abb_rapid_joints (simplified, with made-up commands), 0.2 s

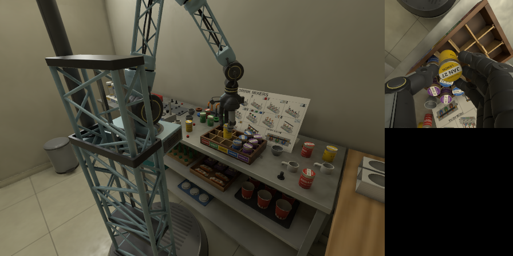R joints 13 11 -35 138 19 33 -95, 361 -285 961, 6 3 -100, 86 51 7, 41, tips 0 -31 176, 30 25 177, 0 34 179, -30 24 177. Torso joints 478. Base. Camera -435 -510 1367, 78 43 -46, 47 -88 -3
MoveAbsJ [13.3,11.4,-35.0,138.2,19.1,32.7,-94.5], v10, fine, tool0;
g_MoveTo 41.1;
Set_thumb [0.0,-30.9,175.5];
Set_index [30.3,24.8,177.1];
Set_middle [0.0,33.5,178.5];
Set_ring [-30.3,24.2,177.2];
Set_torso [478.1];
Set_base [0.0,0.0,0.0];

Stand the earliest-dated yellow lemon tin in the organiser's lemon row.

MoveAbsJ [14.8,12.3,-34.1,138.3,21.1,32.3,-96.8], v30, fine, tool0;
g_MoveTo 26.2;
Set_thumb [0.0,-25.5,174.2];
Set_index [30.3,25.3,177.2];
Set_middle [0.0,26.2,177.5];
Set_ring [-30.3,24.0,177.2];
